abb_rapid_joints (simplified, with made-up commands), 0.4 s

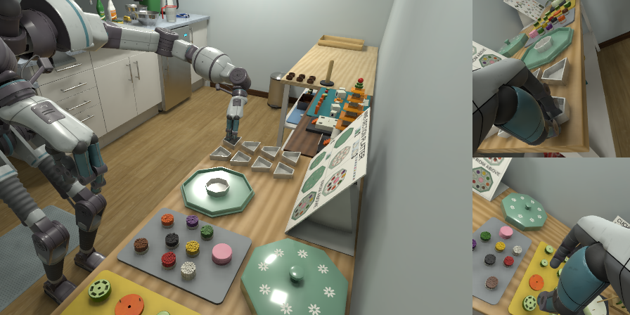R joints 103 68 -58 130 -116 86 -123, 636 -274 284, 0 0 -100, 100 0 0, 28, tips 21 25 153, 22 91 155, 9 54 93. L joints 63 75 -46 93 122 -57 -72, 644 447 25, 5 -17 -98, -37 91 -17, 2, tips 22 -46 154, 34 -67 155, 9 -69 154. Torso joints 401. Base. Camera 1071 -577 647, -31 78 -55, 92 39 5
T_ROB_R: MoveAbsJ [102.6,68.4,-58.0,129.8,-116.3,86.4,-123.2], v10, fine, tool0;
T_ROB_R: g_MoveTo 27.6;
T_ROB_R: Set_thumb [21.3,24.7,153.0];
T_ROB_R: Set_index [21.8,91.1,154.5];
T_ROB_R: Set_middle [8.5,54.2,93.1];
T_ROB_L: MoveAbsJ [63.0,75.2,-45.6,93.2,122.0,-57.3,-71.5], v10, fine, tool0;
T_ROB_L: g_MoveTo 1.7;
T_ROB_L: Set_thumb [21.5,-45.8,153.7];
T_ROB_L: Set_index [34.1,-67.3,155.2];
T_ROB_L: Set_middle [9.3,-68.5,154.1];
Set_torso [401.5];
Set_base [0.0,0.0,0.0];

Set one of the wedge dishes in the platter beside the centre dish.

T_ROB_R: g_MoveTo 27.5;
T_ROB_R: Set_thumb [21.3,24.4,153.1];
T_ROB_R: Set_index [21.3,91.4,154.5];
T_ROB_R: Set_middle [8.5,54.7,93.0];
T_ROB_L: MoveAbsJ [63.3,75.5,-45.3,93.6,121.9,-57.6,-71.0], v20, fine, tool0;
T_ROB_L: g_MoveTo 0.0;
T_ROB_L: Set_thumb [24.6,-75.0,141.5];
T_ROB_L: Set_index [30.8,-55.7,149.5];
T_ROB_L: Set_middle [7.1,-53.6,147.9];
Set_base [0.2,0.0,0.0];
